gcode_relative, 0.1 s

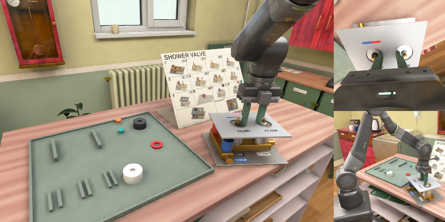R 536 -14 107, 0 0 -100, 10 -100 0, 36. Base. Camera -36 252 418, 89 1 -45, 3 -100 3

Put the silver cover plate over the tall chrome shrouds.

G91 G1 X0.0 Y0.0 Z0.0 A0.0 B0.0 C0.0 S51.4
